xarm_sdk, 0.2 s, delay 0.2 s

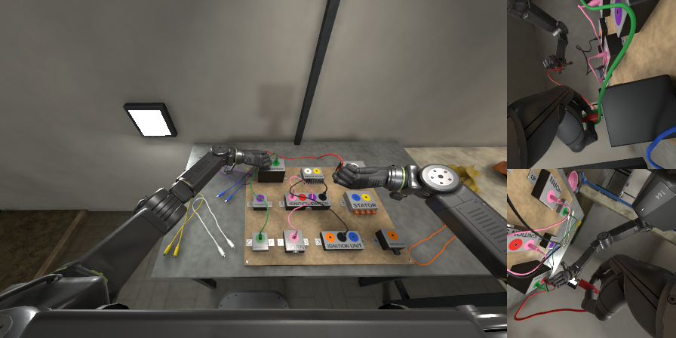R 448 -247 238, 82 50 -29, -52 85 0, 0, tips 15 30 90, 16 48 91, 5 37 53, -9 36 47, -18 35 42. L 616 -62 103, 58 -69 -43, 65 71 -27, 0, tips 10 -32 89, 16 -48 91, 6 -38 53, -9 -36 47, -18 -35 42. Base. Head 0 50. Camera 128 -2 622, 64 0 -77, 0 -100 0
right.set_servo_cartesian([447.5, -247.0, 237.7, -179.3, 73.4, -147.8])
right.set_gripper_position(4)
right.move_thumb(14.7, 29.6, 89.9)
right.move_index(16.0, 47.7, 91.5)
right.move_middle(5.4, 37.5, 52.6)
right.move_ring(-8.7, 36.0, 46.7)
right.move_little(-18.4, 35.0, 42.3)
left.set_servo_cartesian([615.8, -62.2, 103.1, -147.6, 59.7, 166.5])
left.set_gripper_position(0)
left.move_thumb(9.8, -31.5, 88.9)
left.move_index(15.5, -48.1, 90.9)
left.move_middle(5.6, -37.8, 52.6)
left.move_ring(-8.7, -36.0, 46.9)
left.move_little(-18.2, -35.2, 42.5)
base.move(0.0, 0.0, 0.0)
head.move(0.1, 50.0)

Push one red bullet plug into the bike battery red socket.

right.set_servo_cartesian([448.4, -246.3, 237.2, -179.4, 73.3, -147.9])
right.set_gripper_position(0)
right.move_thumb(16.1, 44.6, 80.8)
right.move_index(18.4, 32.6, 81.4)
right.move_middle(5.4, 37.5, 52.5)
right.move_ring(-8.8, 36.2, 46.4)
right.move_little(-18.1, 35.0, 42.3)
left.set_servo_cartesian([616.1, -60.2, 92.5, -148.0, 59.6, 166.2])
left.set_gripper_position(1)
left.move_thumb(18.1, -54.6, 72.3)
left.move_index(20.7, -25.0, 72.2)
left.move_middle(5.7, -37.8, 52.6)
left.move_ring(-9.0, -35.4, 46.6)
left.move_little(-17.6, -34.5, 43.0)
base.move(0.0, 0.1, 0.0)
head.move(-0.1, 50.1)
